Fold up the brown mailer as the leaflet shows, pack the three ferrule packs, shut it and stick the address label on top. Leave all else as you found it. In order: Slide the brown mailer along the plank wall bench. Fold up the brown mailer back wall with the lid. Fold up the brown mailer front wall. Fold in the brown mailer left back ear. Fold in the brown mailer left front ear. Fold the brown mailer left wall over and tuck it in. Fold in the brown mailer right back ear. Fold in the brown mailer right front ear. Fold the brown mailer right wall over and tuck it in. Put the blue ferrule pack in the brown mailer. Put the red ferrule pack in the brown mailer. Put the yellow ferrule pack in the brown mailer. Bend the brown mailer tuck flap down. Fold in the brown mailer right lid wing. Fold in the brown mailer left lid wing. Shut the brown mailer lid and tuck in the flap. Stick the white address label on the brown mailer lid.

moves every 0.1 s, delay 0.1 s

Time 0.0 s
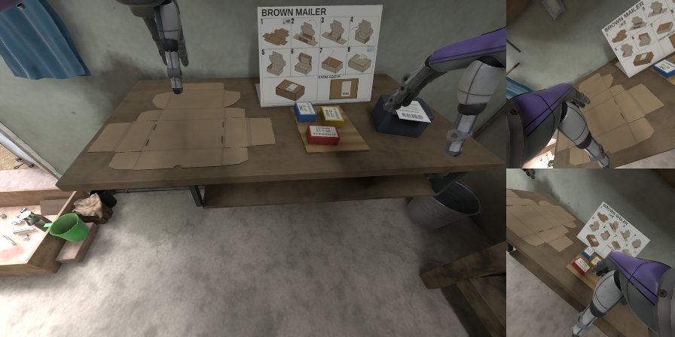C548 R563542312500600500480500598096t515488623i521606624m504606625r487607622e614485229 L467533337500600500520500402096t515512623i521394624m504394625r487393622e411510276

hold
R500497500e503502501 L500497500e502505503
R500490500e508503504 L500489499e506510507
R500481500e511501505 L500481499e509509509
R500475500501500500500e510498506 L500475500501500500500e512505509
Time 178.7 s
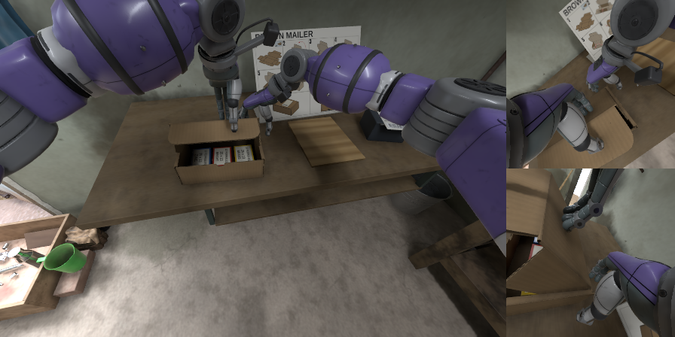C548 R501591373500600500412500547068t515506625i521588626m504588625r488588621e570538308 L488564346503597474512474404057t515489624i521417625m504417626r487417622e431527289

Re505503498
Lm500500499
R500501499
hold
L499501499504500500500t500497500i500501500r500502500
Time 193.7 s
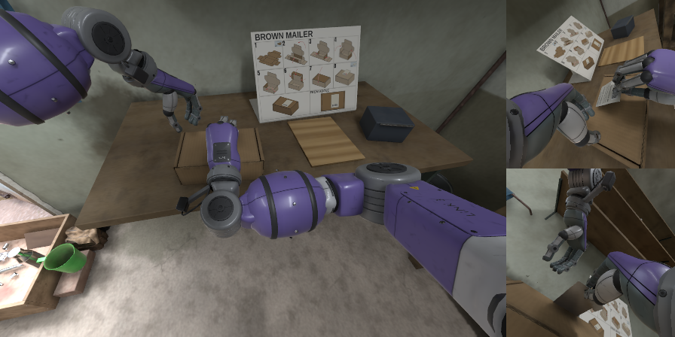C548 R480574345497545589495411545000t515542624i521553626m504554625r488549621e558570300 L459571353495600494437493423030t515476624i521431625m504431625r487430622e406532276

R501511495490500499500e500501500 L539512511498515502500
R501511495489500499500 L536513510498514502500
R500506496493500500500 L523521505499509501500
R500502498497500500500 L507527500
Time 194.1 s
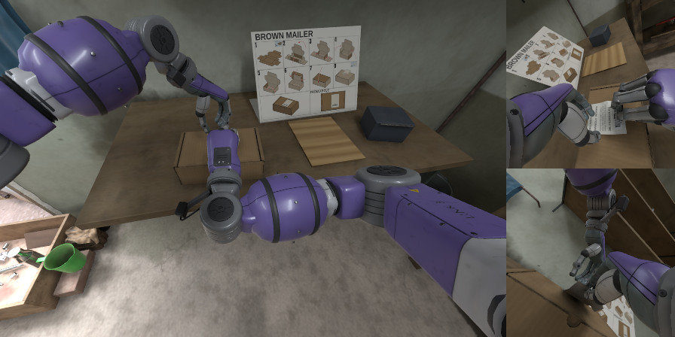C548 R481580343498558582494418557000t515542624i521553626m504555625r488549621e558571299 L476577358490599492421488441030t515476624i521431625m504431625r487430622e424535286

Ri499491496 L500524498
L500514499
hold
hold
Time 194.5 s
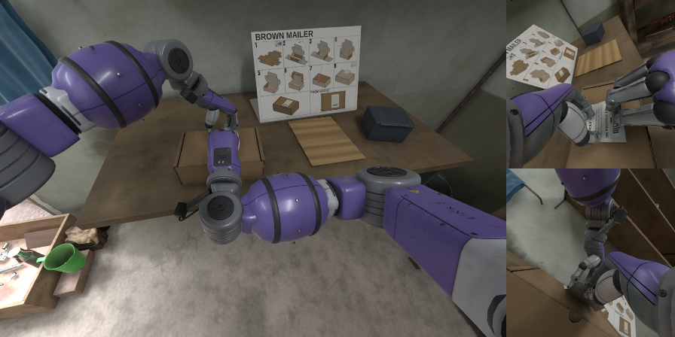C548 R481580342498559581494419559000t515542624i520552626m504554625r488550621e558571299 L477584358490599493420488441030t515476624i521432625m504431625r487430622e424538286

Li501498501
hold
Rt501507498i500493498 Lm499499501
Rt500502499i500498499m500499500 L499504500
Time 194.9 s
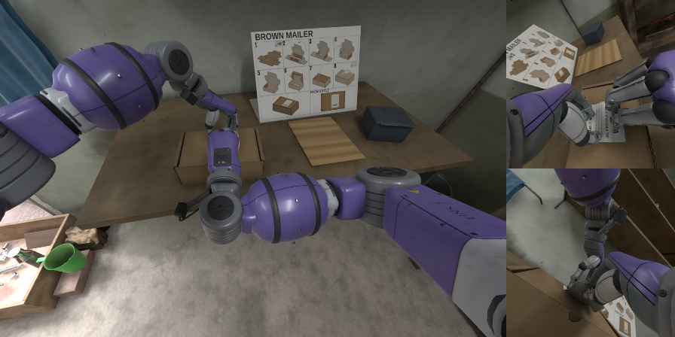C548 R481580342498559581494419559000t515542624i520552625m504554625r488550621e558572299 L477584358490599493420488441029t515476624i521432625m504431625r487430622e423538286

Rt500499500i500501500m500501500r500501500 Li500497501m499498501
Rt500499500m500502500r500502500 Lt500499500m500498501
Rt500498500i500502500m500503500r500503500
Rt500498500i500503500m500503500r500503500 Li500496501
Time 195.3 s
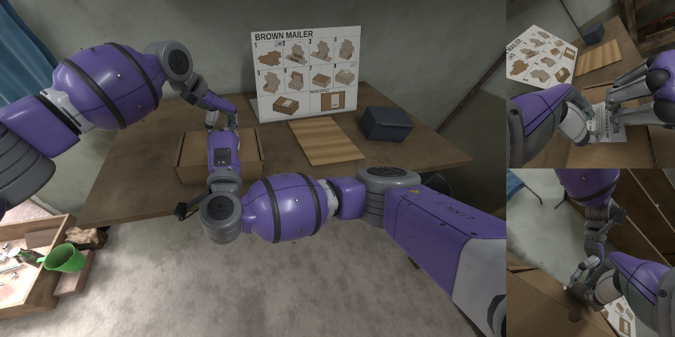C548 R481580342498559581494419559000t514540624i520554626m504556625r488551621e558571299 L477584358491599493420488441029t515476624i521432625m504432625r487430622e423538286

Rt500494500i500507500m500506500r500507500 Lm500497501
Rt500487500i500512500m500511501r500512500
Rt501484499i500511500r500510500 Li500495501
Rt501486499m500505500r500510501
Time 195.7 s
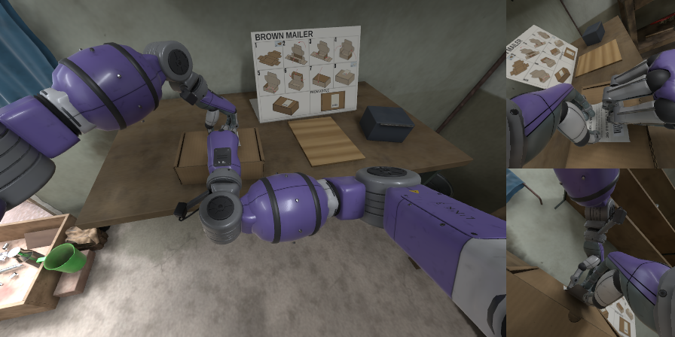C548 R481580342498559581494419559013t514534624i520560625m504562625r488558621e558571299 L477584358491599493420489441029t515475624i521432625m504431625r487430622e423539286

Rt501491499 Lm501497501
Li500494501
Rt500498500 Lt500501500
R500499497
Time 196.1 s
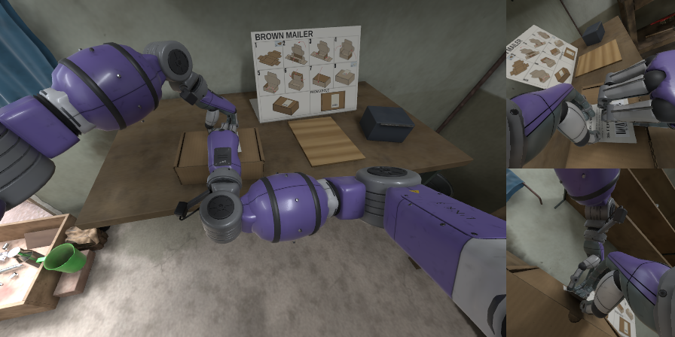C548 R481580343498559581494419558031t515521624i520567626m504567625r488568622e558571299 L477584358491599493420489441029t515475624i521432625m504431625r487430622e423538286

R500498495t500501500 Li500494501m500497501
R500498494t500504501 Li500493501
R500499495t500505501
R501499496 Lm500497502
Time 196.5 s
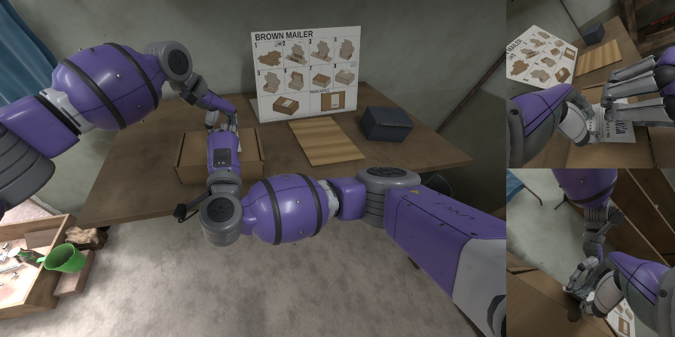C548 R481579341498559581494419558031t515522624i520567626m504567625r488568622e558572299 L477584358491599493420489441030t515476624i521432625m504431625r487430622e423539286

R501499496t500503500
R501498496 Li500493501
R500499494e500506496
R501499486499500500500e500515489 Lm499496501
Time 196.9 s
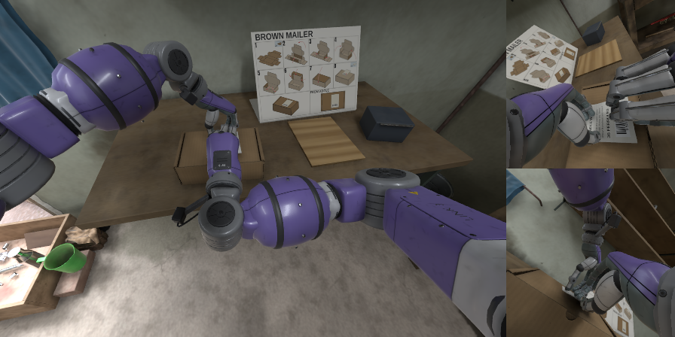C548 R481578339498559581494419559027t515526624i520567626m504567625r488568622e558572299 L477584358491599493420489441031t515476624i521430625m504431625r487430622e423538286

R503500476e500524482 Li500495501
R507502470499500500500e503528477
R513507469500499501500e510530471
R525515474503497503500e533528462
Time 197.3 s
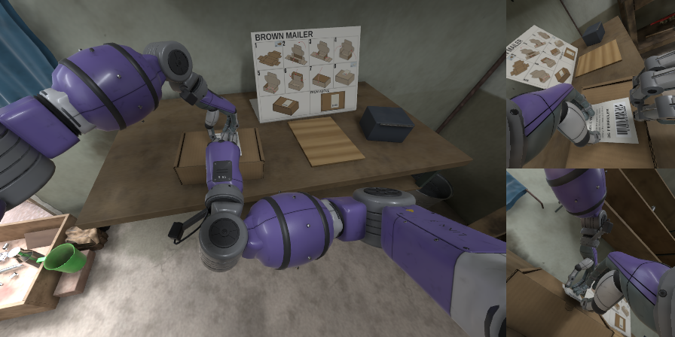C548 R482579330498560580493420560026t515526624i520568626m504567625r488568622e559581292 L477584358491599493420489441031t515476624i521430625m504430625r487430622e423539286

R534521480506495504500e549518461 Li500496501
R526515489506496503500e538506476
R509506497
Li501496501m500498501
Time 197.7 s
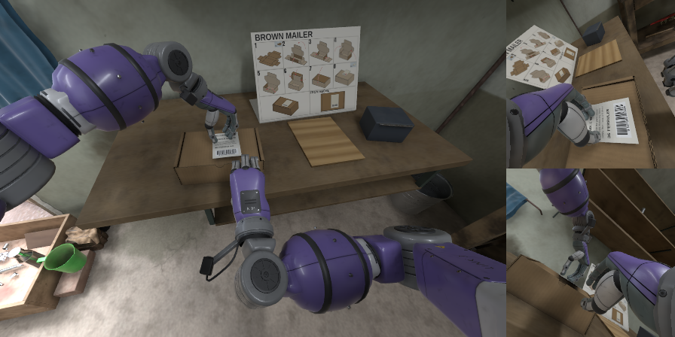C548 R493584321490554583494416554026t515526624i520568626m504567625r488568622e574589279 L477584358491599493420489441031t515476624i521430626m503430625r487430622e423539286

hold
Lm501498501
hold
R500501501
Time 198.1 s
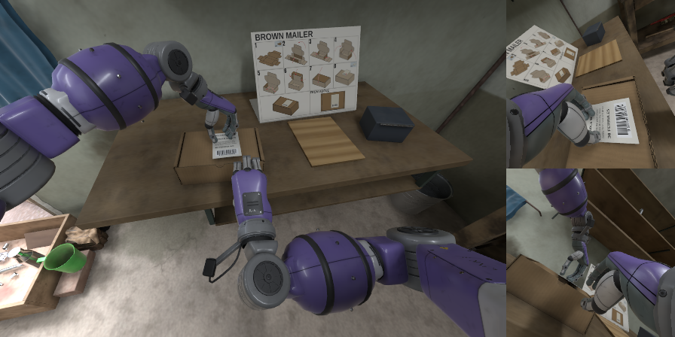C548 R493585321491554584494416554026t515526624i520568626m504567625r488568622e574589279 L477584358491599493420489441031t515476624i521430626m504430625r487430622e423539286

R501501502 Lm500498501
hold
hold
hold
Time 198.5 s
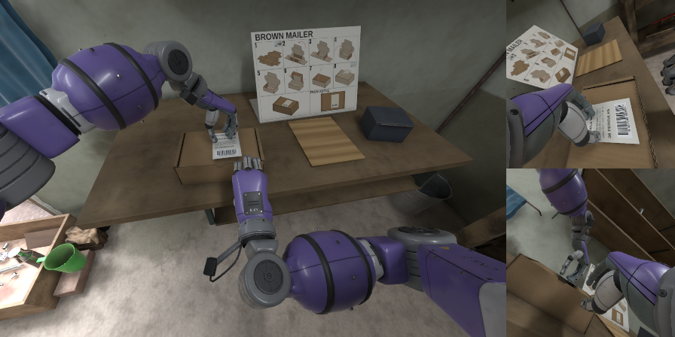C548 R493585321491554583494416554026t515526624i520568626m504567625r488568622e574588279 L477584358491599494420489441031t515476624i521430626m504430625r487430622e423539286

R499518510 Li500497500m500499501
R498534519
R499531521
R499516518e500496505 L499504498
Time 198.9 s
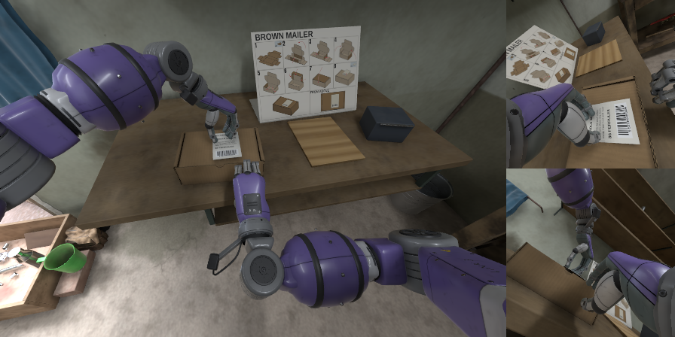C548 R493594326491554584494416554026t515526624i520568626m504567625r488568622e575589277 L477584358491599494420489441031t515476624i521430625m504431625r487430622e423539286

R499506511 L500504489e490498495
R499501504 L501504479i500498501
Ri501501500 L501504473
L502505473
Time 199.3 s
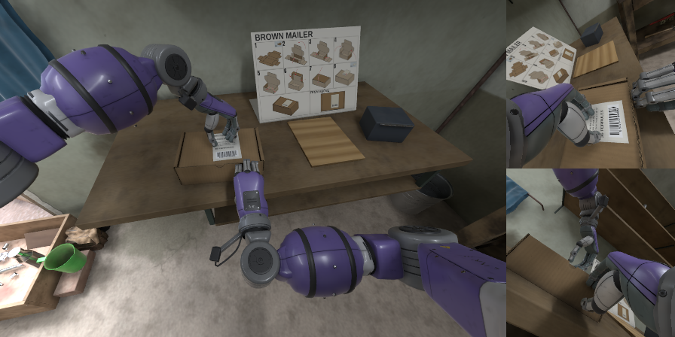C548 R493596330491554584494416554026t515526624i520567625m504567625r488568622e575588279 L478584353491599494420489441032t515476624i521428626m504430626r487430622e419538284

L502505473i500501500m500500499
Rm501501501 L502505473i500501500
L502505473i500502500
L502505475m500501500
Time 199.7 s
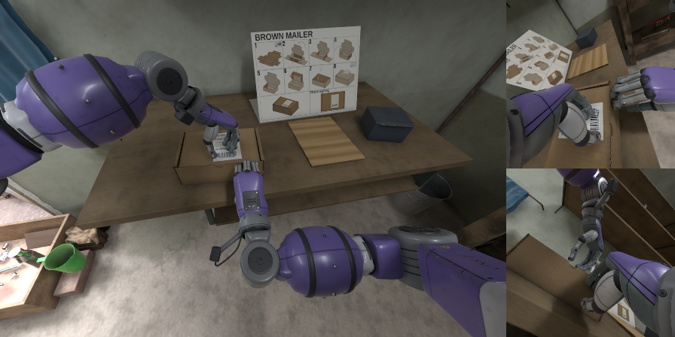C548 R493596330491554584494416554026t515526624i521567625m504567625r488568622e575588279 L479585340491599494420489441031t515476624i520430626m504430625r487430622e411539279

L501504483i501501500
hold
hold
hold
R501497492 L499486499e499489501
